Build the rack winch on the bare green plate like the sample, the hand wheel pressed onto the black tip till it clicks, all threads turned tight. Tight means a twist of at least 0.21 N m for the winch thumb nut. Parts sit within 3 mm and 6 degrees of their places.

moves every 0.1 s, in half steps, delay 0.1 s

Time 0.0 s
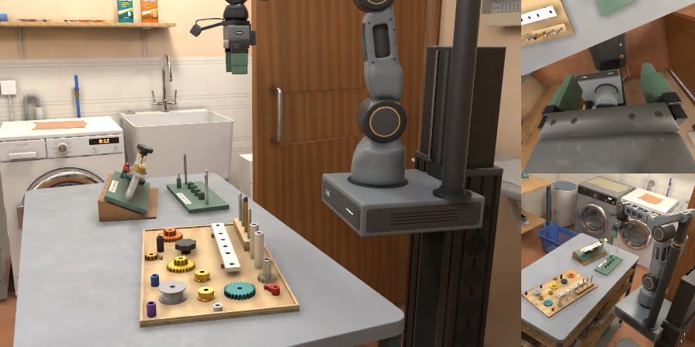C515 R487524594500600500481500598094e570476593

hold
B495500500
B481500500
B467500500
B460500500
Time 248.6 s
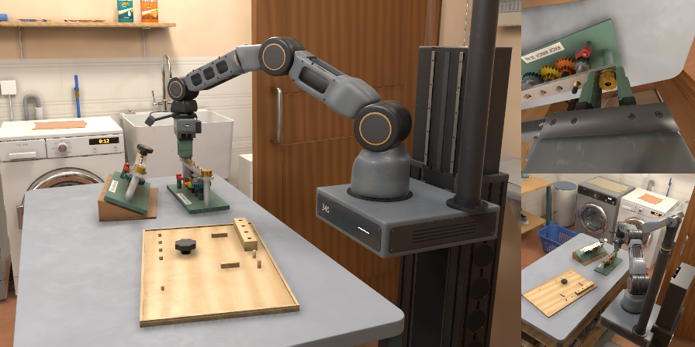C515 R444587640498600499480500598026e515515599

R502502499499592498500
R502502499499606498500
R502502499497608500500
R502502499497606500500
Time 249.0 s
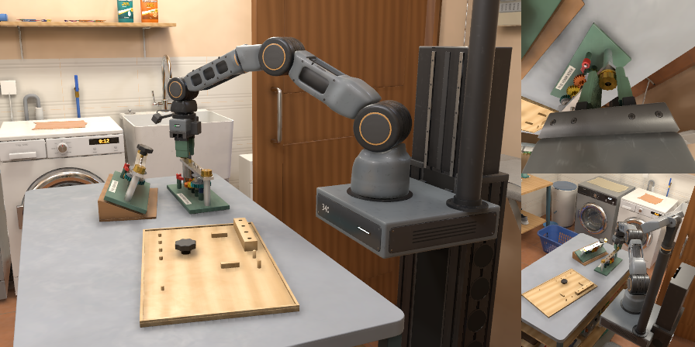C515 R444588640499600500556501583026e515515599

R502502499497608500500
R502502499497608500500
R502502499497608502500
R502502499497608502500
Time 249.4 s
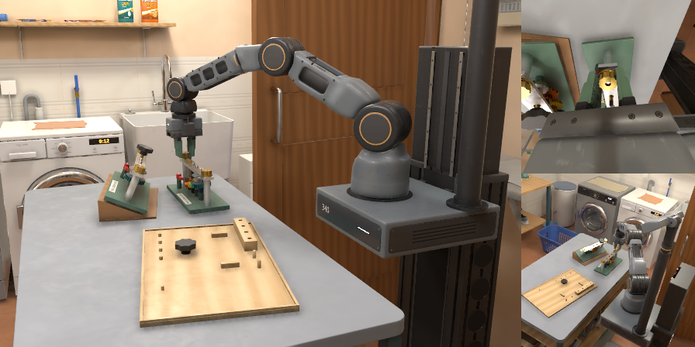C515 R444588640499600500599501515026e515515599

R502502499497608502500
R502502499497608502500
R502502499498606501500
R502502499498608501500
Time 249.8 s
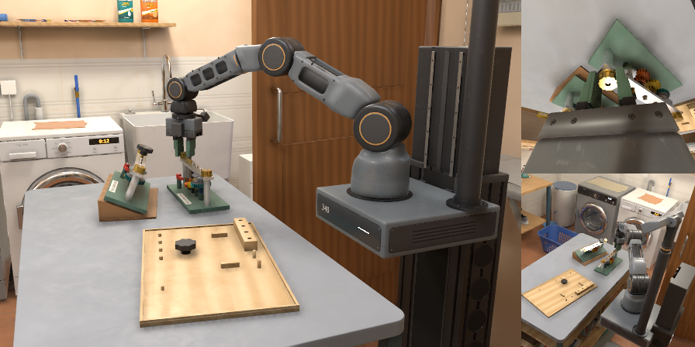C515 R444588640499600500584501446026e515515599

R502502499498606501500
R502502499498608501500
R502502499498610501500
R502502499498606501500
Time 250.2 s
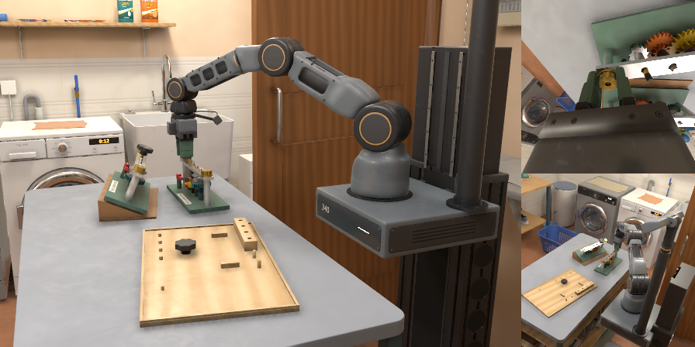C515 R444588640499600500518500402026e515515599

R502502499498600501500
R502502499498564501500
hold
hold
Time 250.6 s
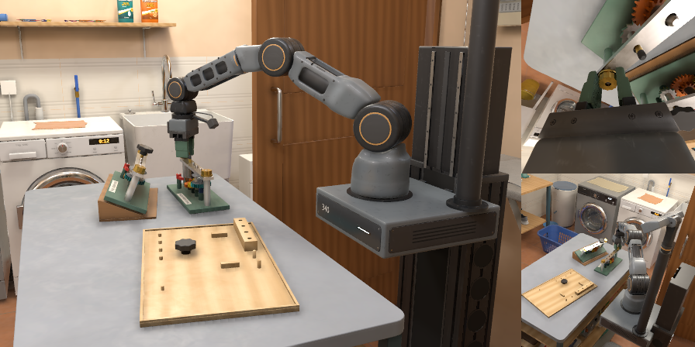C515 R444588640499600500471500404026e515515599

hold
R502502499498500501511
hold
hold
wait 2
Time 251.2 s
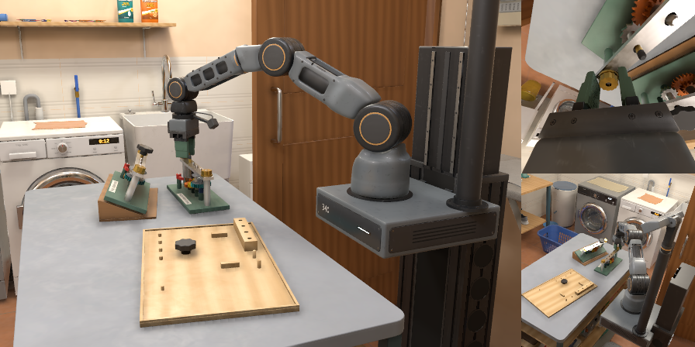C515 R445588639499600500470499405037e515515599

hold
R500498500500474500500
R500498500500430500500
R500500500501402502500
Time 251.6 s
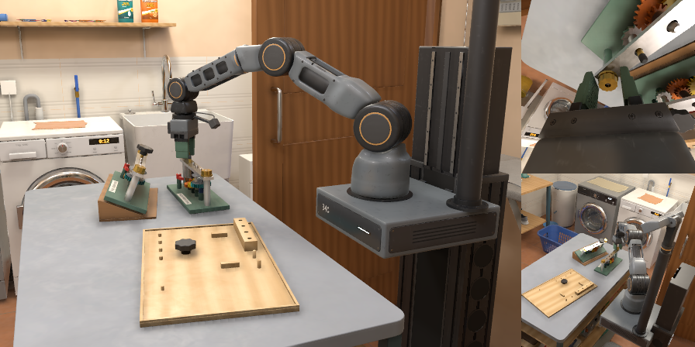C515 R445588639499600499505499400037e515515599

R500500500501396502500
R500500500502392499500
R500500500502392499500
R500500500500392500500
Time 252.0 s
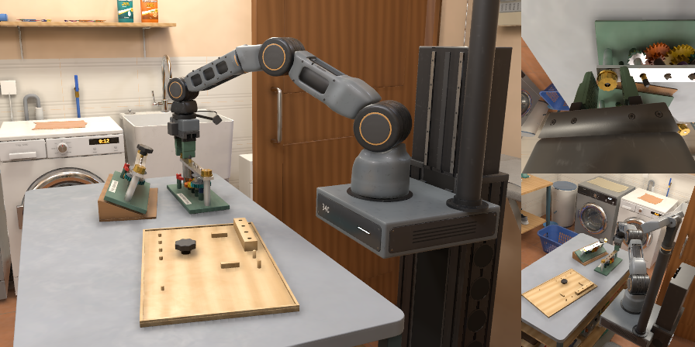C515 R445588639499600500569500428037e515515599

R500498500501392502500
R500500500501392502500
R500500500502392499500
R500502500502392499500
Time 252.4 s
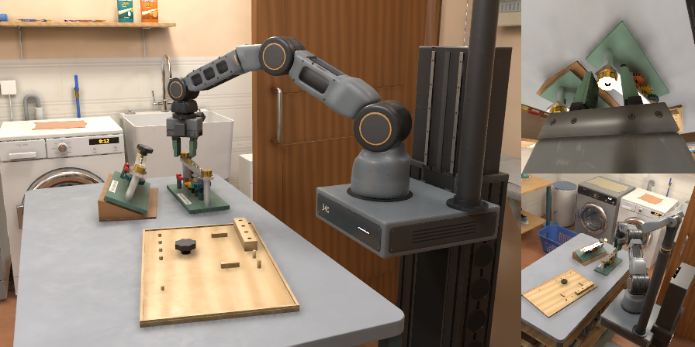C515 R445588639499600500600501502037e515515599

R500500500500392500500
R500500500500394500500
R500500500503394500500
R500500500503392500500
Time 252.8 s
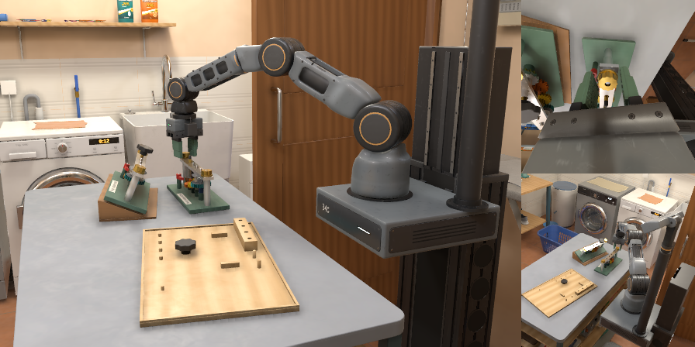C515 R445588639499600500559501581037e515515599

R500498500502392499500
R500500500500394500500
R500500500500394500500
R500500500503394500500
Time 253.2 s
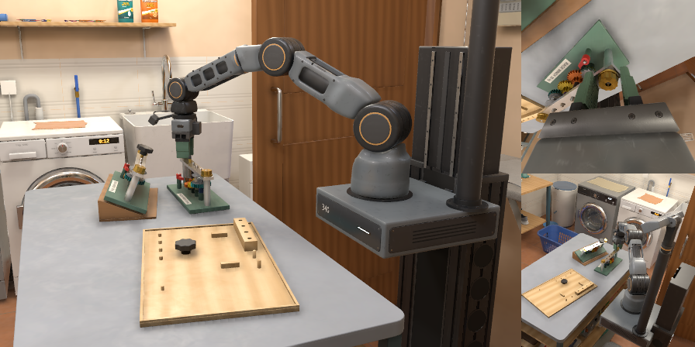C515 R445588640499600499481500598037e515515599

R500500500503392500500
R500500500502390499500
R500500500500392500500
R500500500500392500500
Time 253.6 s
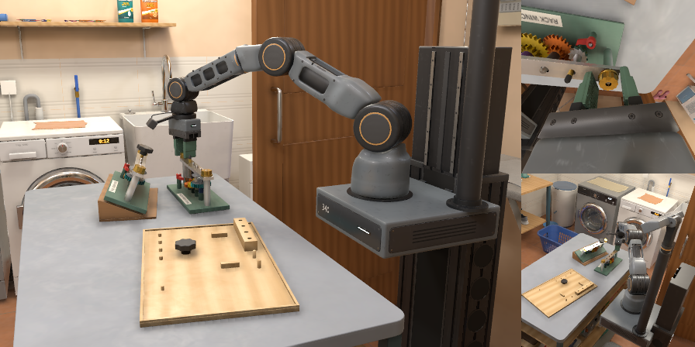C515 R444588639499600499415499553037e515515599

R500500500502392499500
R500500500503392500500
R500500500501390502500
R500498500500392500500
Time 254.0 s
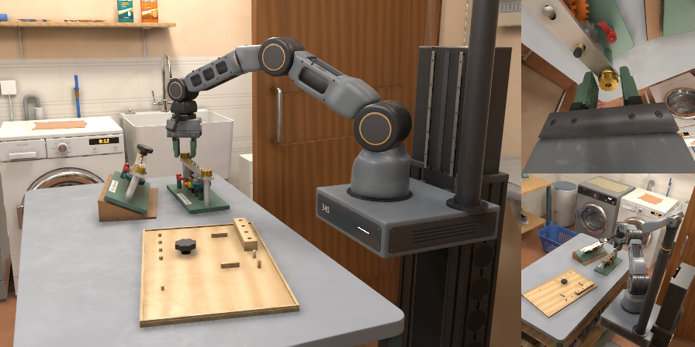C515 R445588640499600499404498473037e515515599

R500500500502394499500
R500500500503418500500
R502500499500460500500
hold
